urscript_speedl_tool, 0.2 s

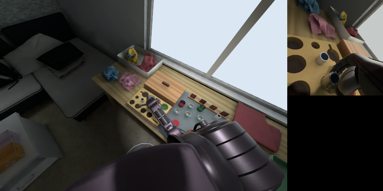R 37 692 369, -1 100 1, 0 -1 100, 22, tips 12 21 105, 20 55 106, 5 56 105, -8 35 47, -18 35 43. Base. Head -21 57. Camera 1511, 0 84 54, 100 0 0

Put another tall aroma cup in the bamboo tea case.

speedl(in_tool([0.004, -0.001, 0.019, 0.00, 0.00, 0.00]), a=5)
rq_move(232)
set_thumb([0.000, 0.000, 0.000])
set_index([0.000, 0.000, 0.000])
set_middle([0.000, 0.000, 0.000])
set_ring([0.000, 0.000, 0.000])
set_little([0.000, 0.000, 0.000])
set_base([0.000, 0.000, 0.00])
set_head([0.00, 0.00])
